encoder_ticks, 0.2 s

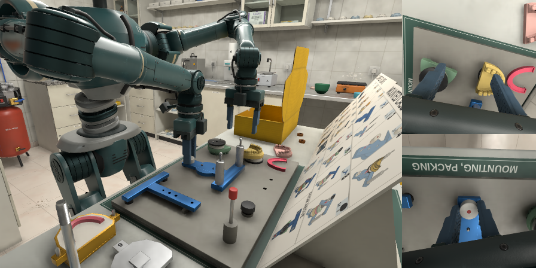R joints 88 16 -104 108 -96 77 -102, 360 -2 44, 0 0 -100, -25 97 0, 26. L joints 114 37 -125 107 -77 66 152, 439 172 102, 0 0 -100, 100 2 0, 72. Torso joints 463. Base. Camera 696 -471 317, -51 79 -33, 84 54 2
3049,2227,865,3271,951,2920,892,26,3339,2474,622,3269,1171,2795,3781,72,463,0,0,2048

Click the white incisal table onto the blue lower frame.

3052,2229,868,3273,955,2922,891,0,3340,2474,622,3269,1171,2795,3781,72,463,0,0,2048
